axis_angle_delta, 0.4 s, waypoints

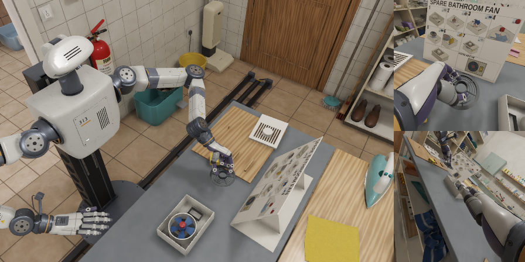R 329 -274 95, 27 27 -92, 66 65 39, 29, tips 55 104 74, 27 143 97, 5 153 102, -17 141 102, -40 123 85. L 600 224 105, 40 -50 -77, -78 -63 0, 22, tips 15 -22 124, 16 -71 125, 6 -45 62, -10 -42 56, -22 -42 51. Base. Camera 922 -442 1156, -39 56 -74, 81 58 2

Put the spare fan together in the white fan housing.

right position: 0.0 0.0 0.0; rotation: -0.07 -0.65 0.76 0.6; gripper: 3.0; thumb: 0.1 0.0 0.0; index: 0.0 0.0 0.0; middle: 0.0 0.0 0.0; ring: 0.0 0.4 -0.5; little: -0.1 0.1 0.0
left position: -0.4 -10.4 0.0; rotation: -0.12 0.07 -0.99 0.5; gripper: 0.6; thumb: 0.1 -0.8 -0.1; index: 0.1 0.8 -0.1; middle: 0.0 0.1 0.1; ring: 0.0 0.0 0.0; little: 0.1 0.1 0.1
base: 0.0 0.1 0.0
